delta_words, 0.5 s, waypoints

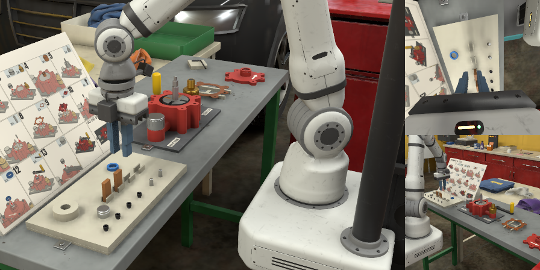R -159 475 905, 0 100 1, 88 1 -47, 20. Camera 558, 1 44 90, 100 -1 0

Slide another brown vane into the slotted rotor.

R left 6 down 13 near 25 tipnear 1 ccw 5
